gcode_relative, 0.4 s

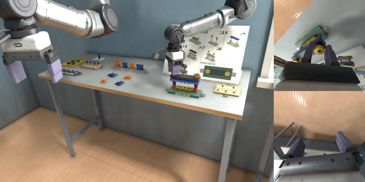R 547 -257 1118, 0 0 -100, 0 -100 0, 94. L 29 78 913, 0 0 -100, -93 -38 0, 36. Base. Camera 968 80 1304, -87 -18 -47, -16 98 -8

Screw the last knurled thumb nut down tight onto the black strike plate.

T2 G91 G1 X-0.5 Y0.2 Z-0.3 A0.0 B-0.3 C44.7 S0.0
